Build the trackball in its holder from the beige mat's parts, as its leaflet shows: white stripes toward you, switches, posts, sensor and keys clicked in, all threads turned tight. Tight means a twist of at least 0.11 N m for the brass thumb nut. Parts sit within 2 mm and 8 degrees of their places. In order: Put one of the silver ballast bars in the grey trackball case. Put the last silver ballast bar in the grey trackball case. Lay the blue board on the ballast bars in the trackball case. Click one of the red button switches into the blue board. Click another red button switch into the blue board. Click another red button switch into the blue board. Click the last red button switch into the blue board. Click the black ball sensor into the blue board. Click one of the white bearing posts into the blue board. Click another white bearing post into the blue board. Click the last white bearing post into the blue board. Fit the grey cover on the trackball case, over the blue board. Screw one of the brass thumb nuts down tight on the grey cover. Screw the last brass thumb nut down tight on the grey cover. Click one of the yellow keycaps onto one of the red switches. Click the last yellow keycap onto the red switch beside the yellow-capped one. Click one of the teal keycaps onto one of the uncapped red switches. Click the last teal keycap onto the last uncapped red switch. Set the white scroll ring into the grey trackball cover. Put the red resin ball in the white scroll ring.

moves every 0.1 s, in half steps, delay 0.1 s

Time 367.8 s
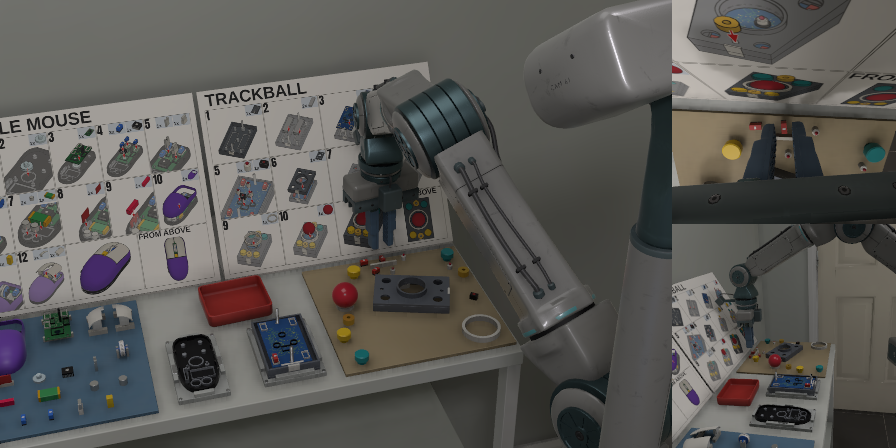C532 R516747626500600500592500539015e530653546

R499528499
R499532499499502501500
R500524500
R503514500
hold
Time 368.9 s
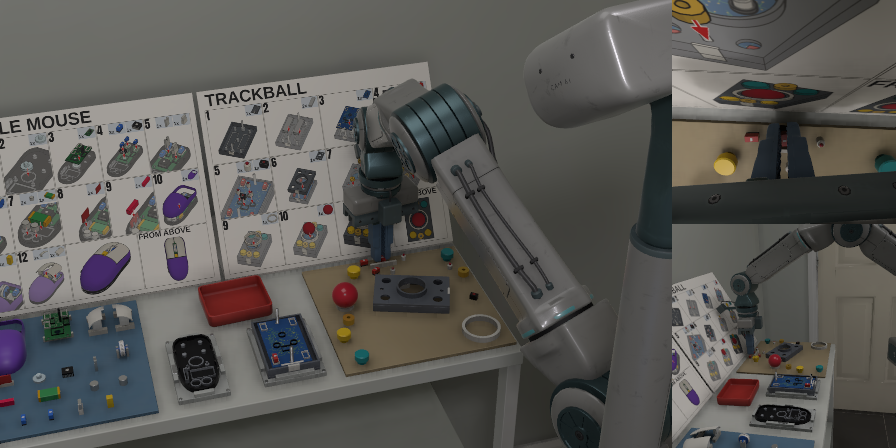C532 R516753626500600500593500538006e529656548

R500500500500500500495
hold
hold
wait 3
R500484500
R499466496e499486487
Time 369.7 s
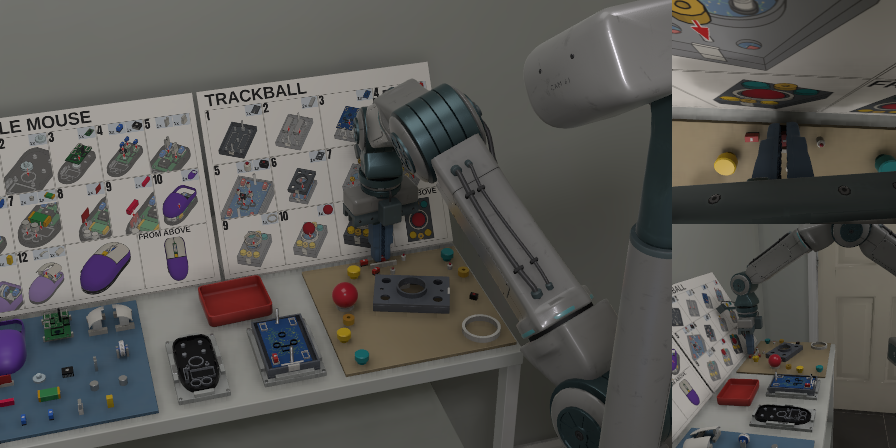C532 R516753626500600500593500538005e529656548

R491444481e498470472
R482436460500502500500e497458456
R470452432500504500500e492450439
R458478408500506500500
R452496395499506499500
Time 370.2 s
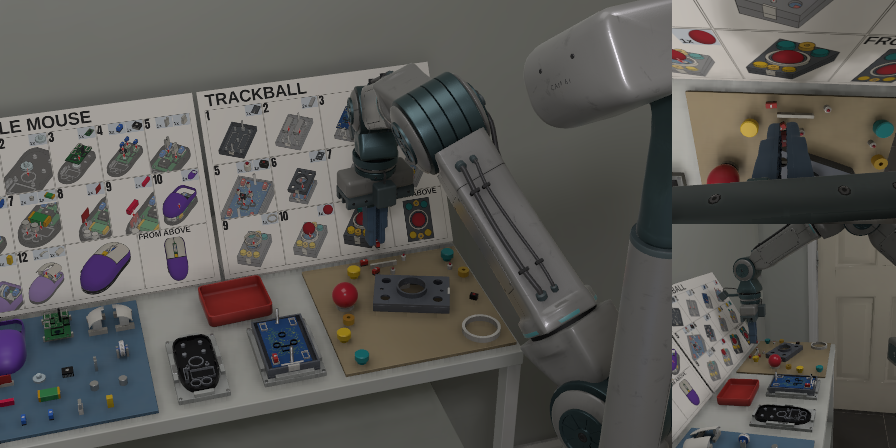C532 R513741618500600500593500536005e529647539

R452498392499506499500
R452500395499506501500
R452498395499506501500
R452498395499506499500
R452498395499506499500
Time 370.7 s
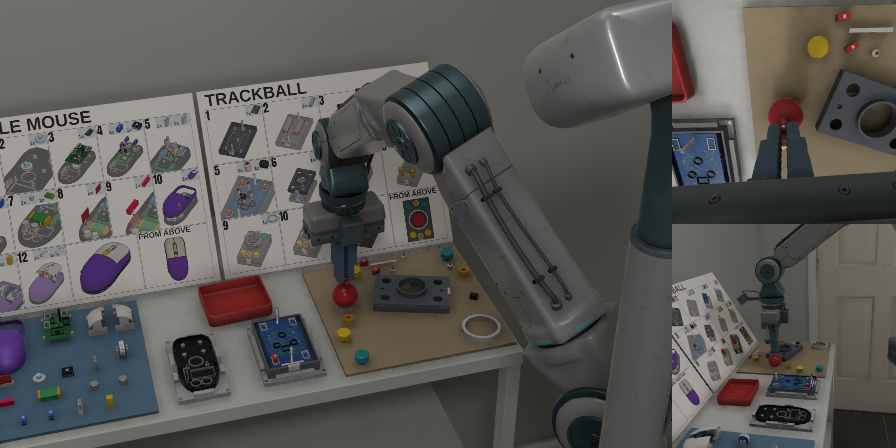C532 R500741591499600500595500531005e526637520

R453500396500504500500
R457502404500504500500e498482439
R465512421500504500500
R474524442500504500500
R486528470
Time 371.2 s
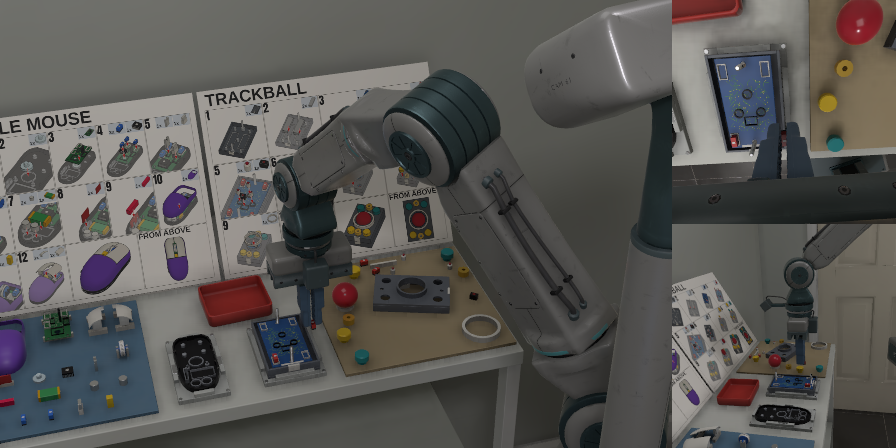C532 R488741566500600501596500527005e526632505

R495524488
R500514497
R501506501
hold
hold
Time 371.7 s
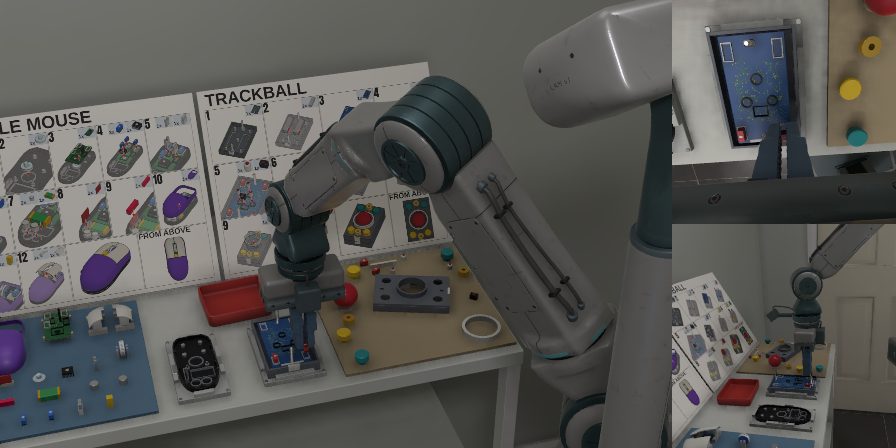C532 R486746562500600500597500526005e524633504

hold
hold
R500506500
R500514500
R500520500
R500518500
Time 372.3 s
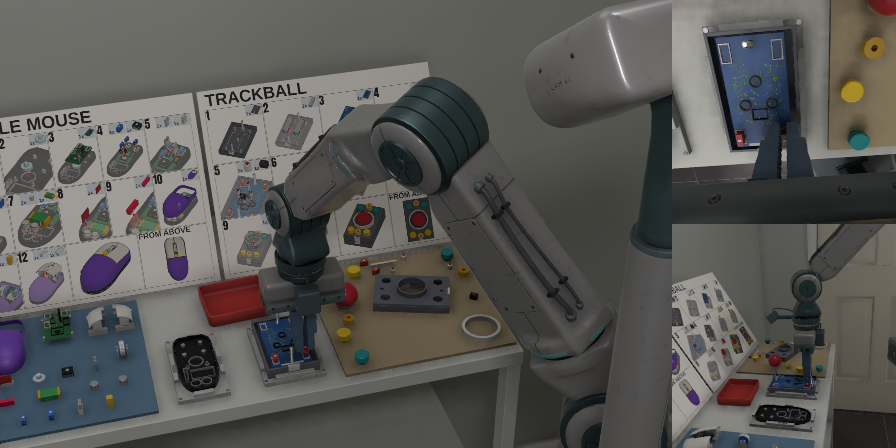C532 R486748562500600501597500526005e523633504

R500510500500502500500
hold
hold
R500502500
R500500500500500500510
R500500500500500500506
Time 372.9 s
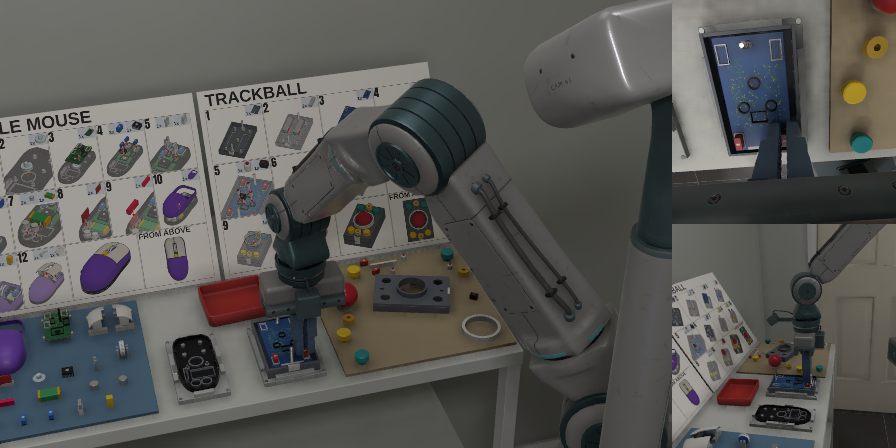C532 R486749562500600500597500525005e522634505

hold
hold
R500496500
R500484500
R501470501
R508454517
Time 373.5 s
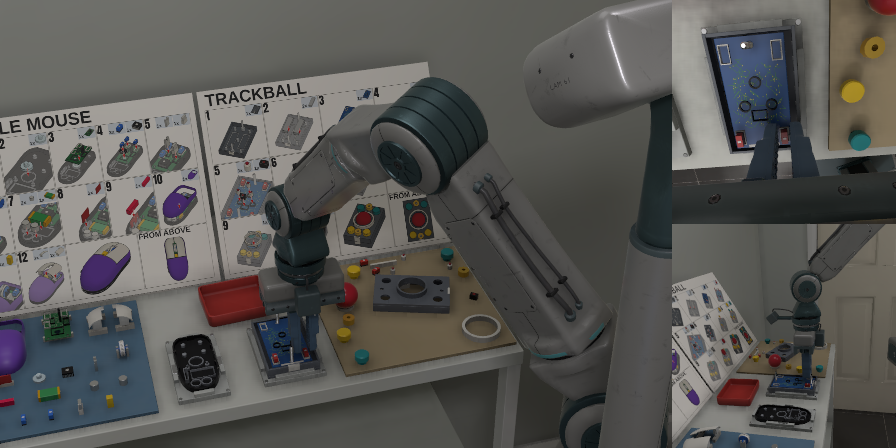C532 R486747562500600500597500525011e523633505

R515448540500498500500
R526464572
R533486592499496499500
R537500605499496499500
R538502606500494500511
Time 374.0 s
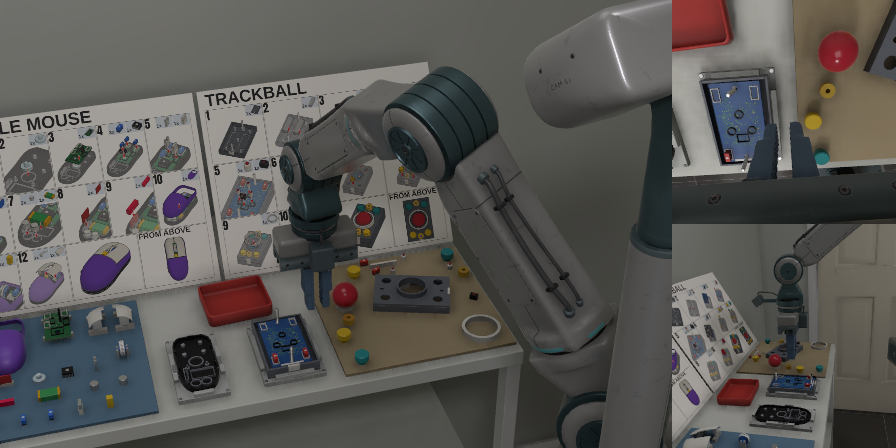C532 R492739578500600500596500527011e526633510

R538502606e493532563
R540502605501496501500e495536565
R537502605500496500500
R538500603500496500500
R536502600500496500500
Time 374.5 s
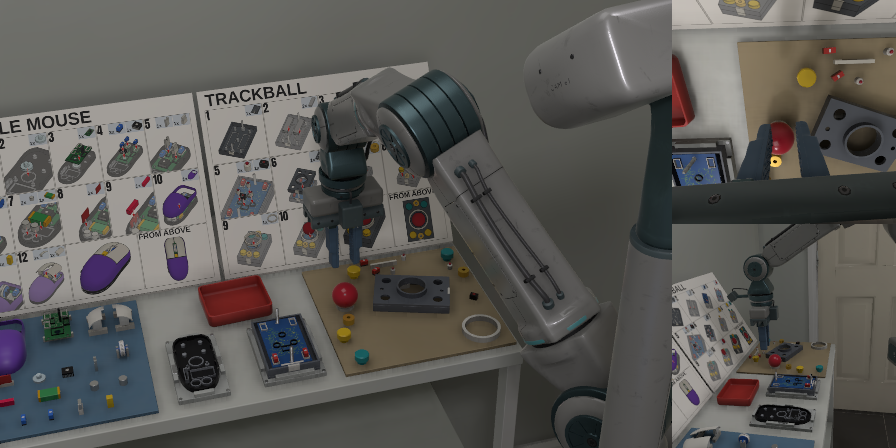C532 R502739605500600500595500531022e525642527

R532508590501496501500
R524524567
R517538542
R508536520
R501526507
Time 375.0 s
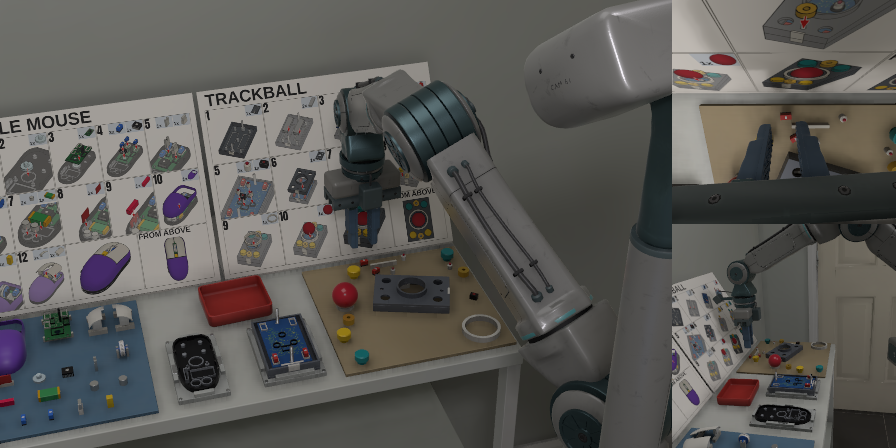C532 R509745623500600500594500533022e527652543

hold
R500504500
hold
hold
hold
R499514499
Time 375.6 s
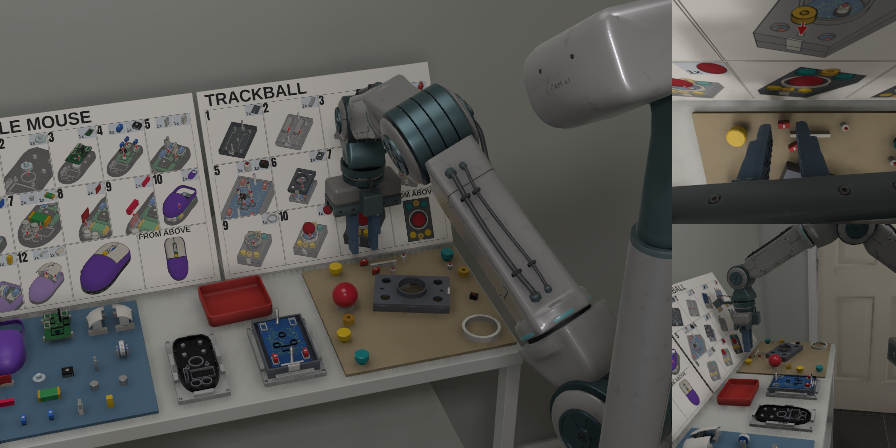C532 R509747623500600500594500533022e526654544

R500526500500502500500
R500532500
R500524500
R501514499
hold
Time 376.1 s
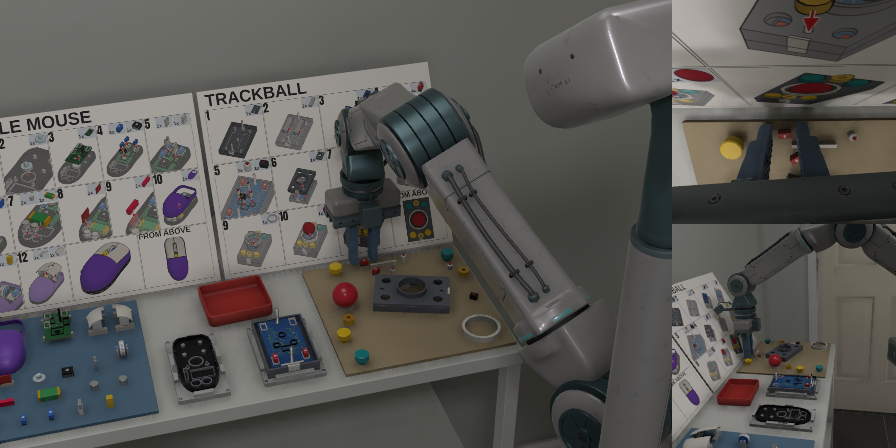C532 R509753623500600500595500532022e525656545

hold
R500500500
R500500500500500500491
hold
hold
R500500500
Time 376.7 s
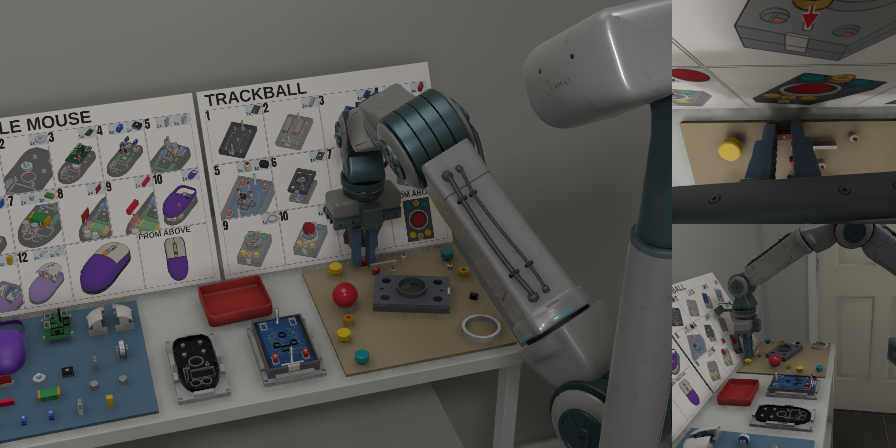C532 R509753623500600500595500532013e525656545

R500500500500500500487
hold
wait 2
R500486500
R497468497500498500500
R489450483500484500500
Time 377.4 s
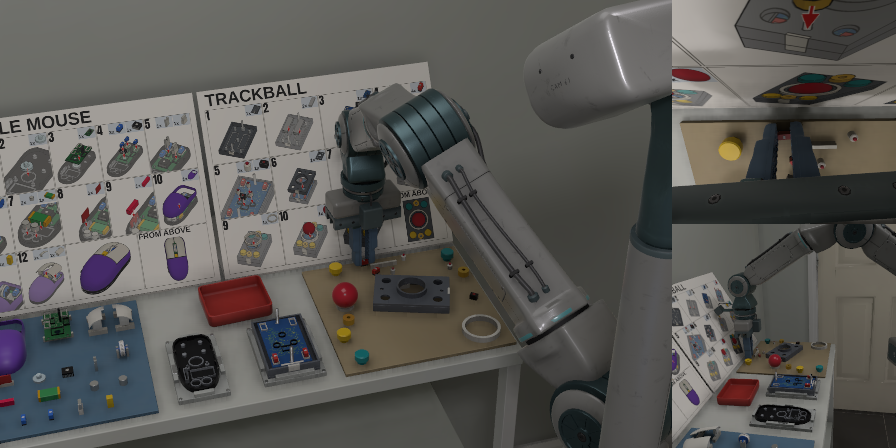C532 R509753623500600500595500532012e526656545

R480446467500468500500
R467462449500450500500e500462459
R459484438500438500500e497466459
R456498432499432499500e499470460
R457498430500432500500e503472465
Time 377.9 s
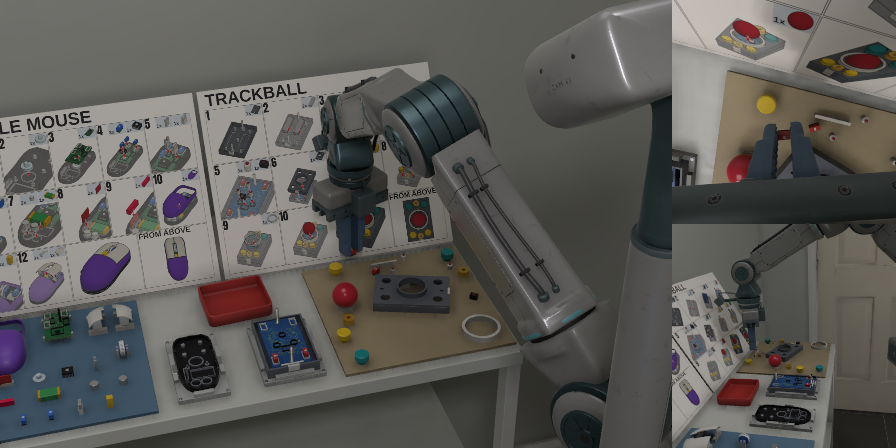C532 R503743614500600500579500561012e526647537

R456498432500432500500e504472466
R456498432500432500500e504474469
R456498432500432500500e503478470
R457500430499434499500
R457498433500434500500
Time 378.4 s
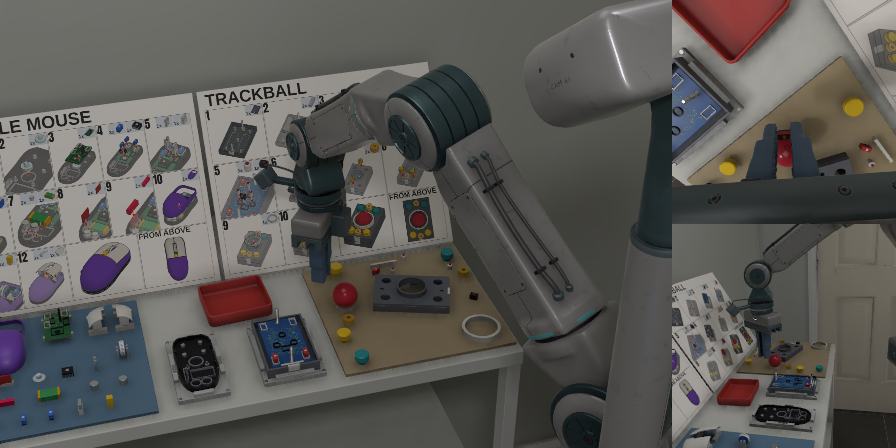C532 R491743596500600500529500596012e527640528

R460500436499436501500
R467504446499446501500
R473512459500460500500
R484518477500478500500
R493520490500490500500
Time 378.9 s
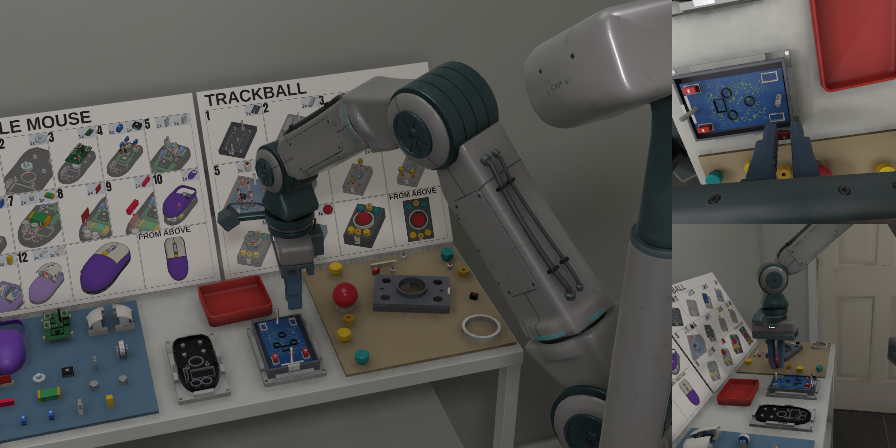C532 R481744581500600500479500598012e528637523

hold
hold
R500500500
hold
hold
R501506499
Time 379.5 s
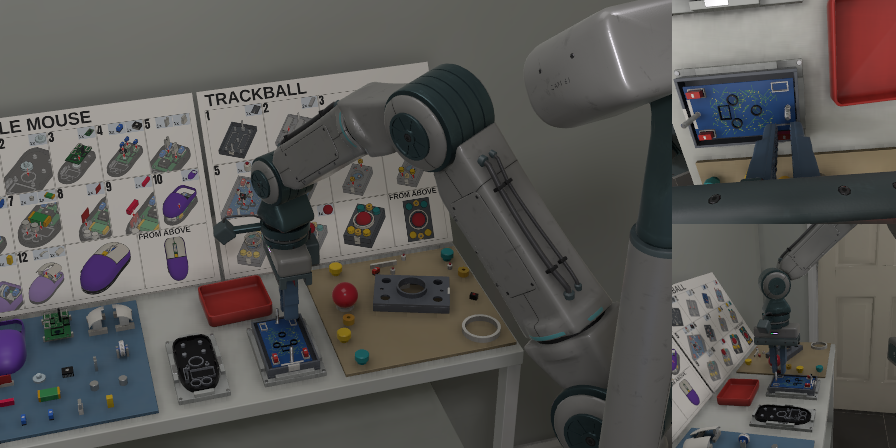C532 R481746580500600500474500597012e527638524

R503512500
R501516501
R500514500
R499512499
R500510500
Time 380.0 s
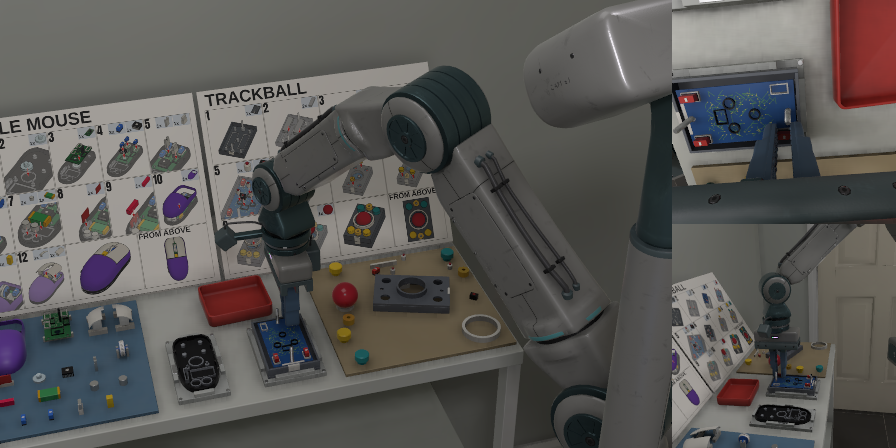C532 R481749580500600500475500597012e526639525

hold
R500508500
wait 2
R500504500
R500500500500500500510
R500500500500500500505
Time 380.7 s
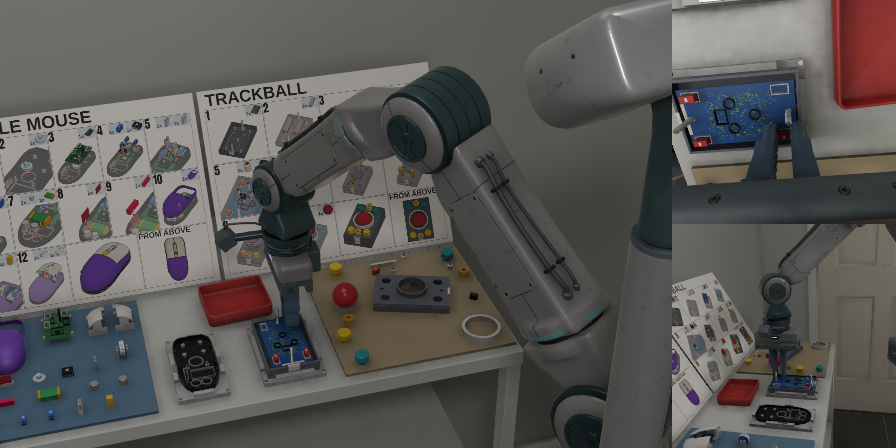C532 R481749580500600500475500597012e526639525

hold
hold
R500496500
R500484500
R501470501500502500500
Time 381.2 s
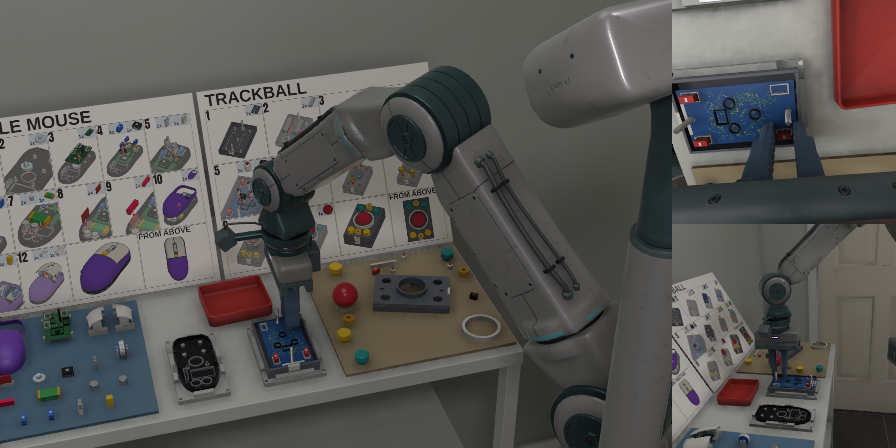C532 R481749580500600500475500597017e526639525

R507454507500516500500
R514448515500532500500
R523464525500554500500
R531488534500572500500
R535500541500582500500e489508502
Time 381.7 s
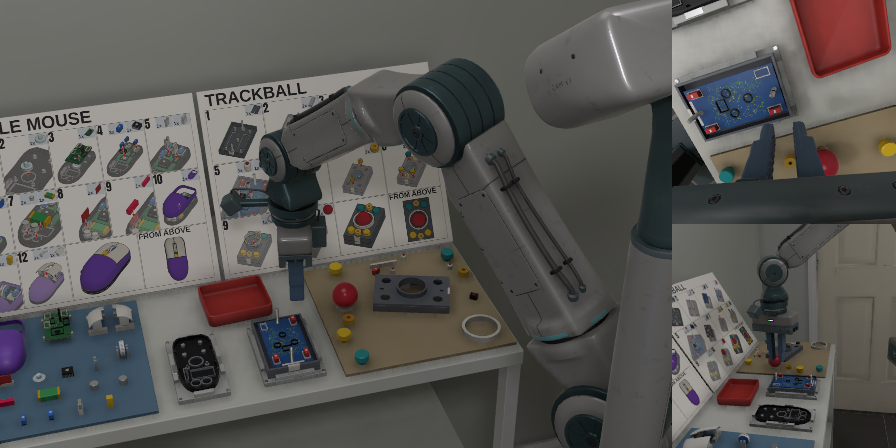C532 R484739584500600500503500600017e529636522

R535500541500582500493
R534500540500582500500
R535502541500582500500
R537502540500582500500
R535500538499582499500
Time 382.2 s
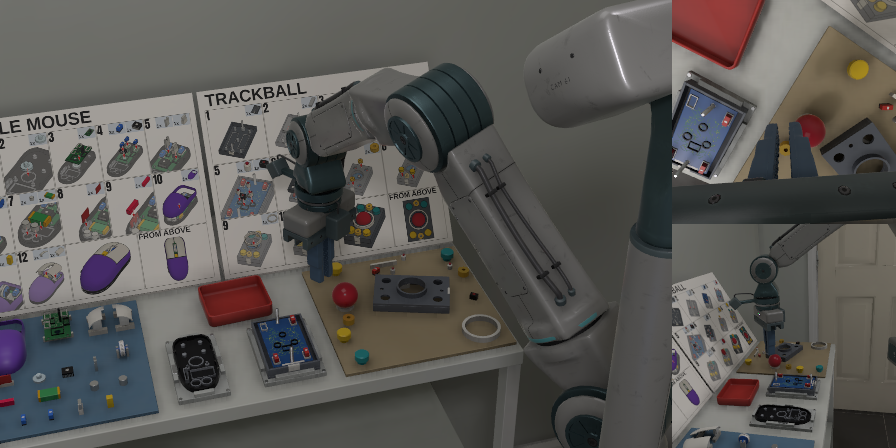C532 R493739594500600500570500572010e527638524

R535500538500582500500
R535502541500582500500
R537502540500582500500e484520512
R535500541500582500500
R534500540500582500500
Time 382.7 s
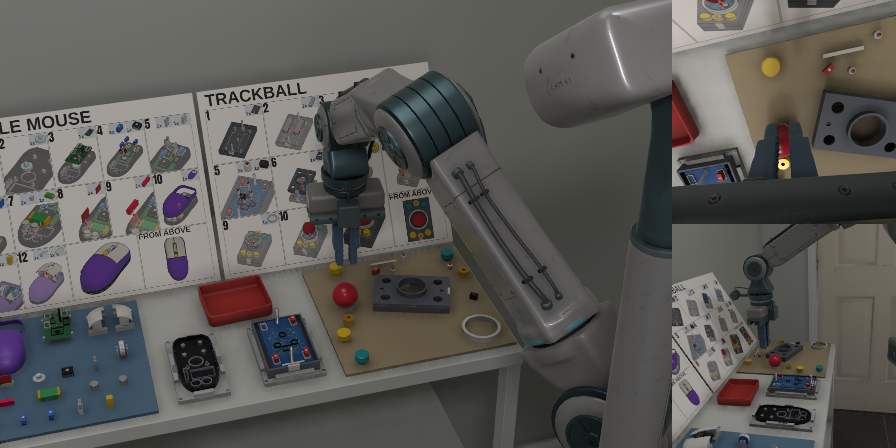C532 R503740604500600500600500506010e524642527

R535500538500582500500
R534504537500578500500
R530508532500570500500
R522522526500552500500
R515536516500534500500
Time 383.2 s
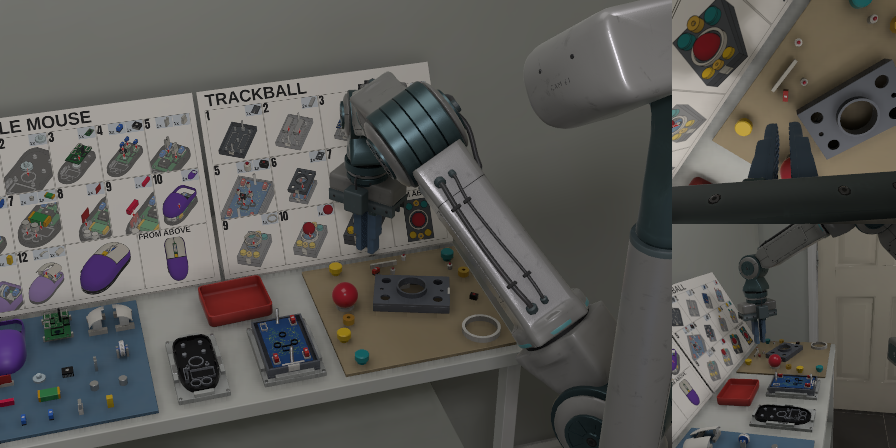C532 R511741613500600500581500442010e521647532

R507536507501516499500
R503526503501506499500
R500514500
hold
hold
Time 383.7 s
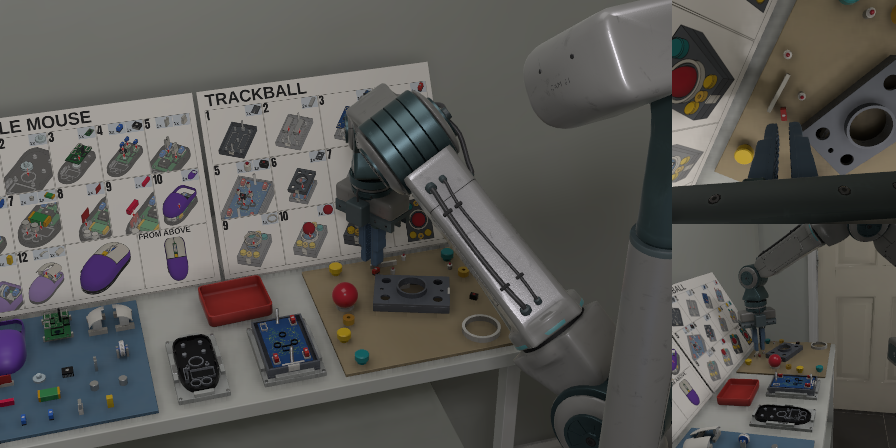C532 R512747615500600500574500433010e519652535

hold
R500512500500502500500
R500526500
R500532500
R500526500
hold
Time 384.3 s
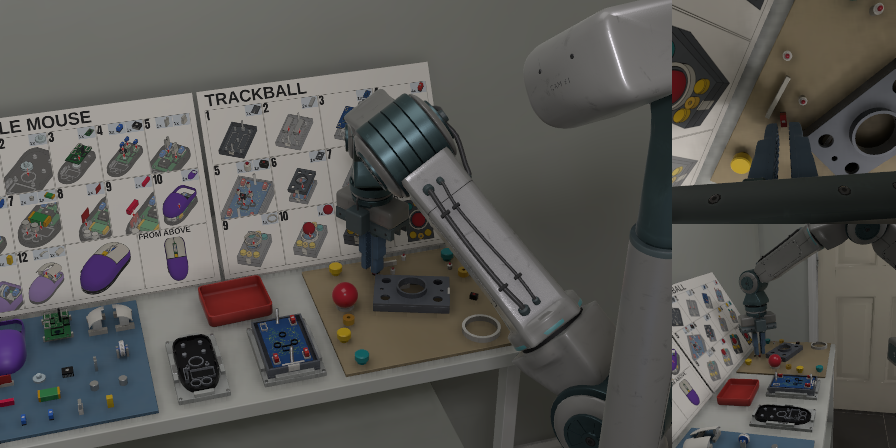C532 R512752615500600500574500432010e519653536

R500504500
hold
hold
R500500500500502500503
R500500500500502500503
R500500500500500500489
